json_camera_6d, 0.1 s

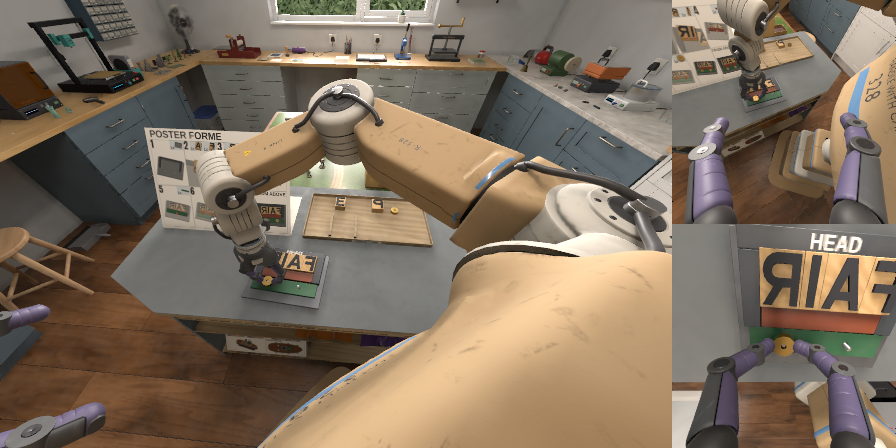R -174 141 566, -1 68 73, 99 10 -8, 20, tips 0 -19 146, 0 18 146. L -227 106 174, 48 -1 88, 84 27 -46, 126, tips 0 75 146, 0 -74 147. Base. Head -42 47. Camera 546, 0 -68 -73
{"right": {"position": [-0.174, 0.141, 0.566], "rotation": [0.129, -0.723, 0.679, 0.992, 0.101, -0.082], "gripper": 0.020, "thumb": [0.000, -0.019, 0.146], "index": [0.000, 0.018, 0.146]}, "left": {"position": [-0.227, 0.106, 0.174], "rotation": [0.231, -0.963, -0.139, 0.844, 0.270, -0.463], "gripper": 0.126, "thumb": [0.000, 0.075, 0.146], "index": [0.000, -0.074, 0.147]}, "base": [0.000, 0.000, 0.000], "head": [-0.733, 0.816]}

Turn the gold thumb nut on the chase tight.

{"right": {"position": [-0.174, 0.140, 0.565], "rotation": [0.572, -0.596, 0.564, 0.821, 0.422, -0.385], "gripper": 0.005, "thumb": [0.000, -0.009, 0.142], "index": [0.000, 0.005, 0.141]}, "left": {"position": [-0.227, 0.106, 0.174], "rotation": [0.232, -0.963, -0.139, 0.844, 0.270, -0.462], "gripper": 0.126, "thumb": [0.000, 0.075, 0.146], "index": [0.000, -0.074, 0.147]}, "base": [0.000, 0.000, 0.000], "head": [-0.733, 0.816]}
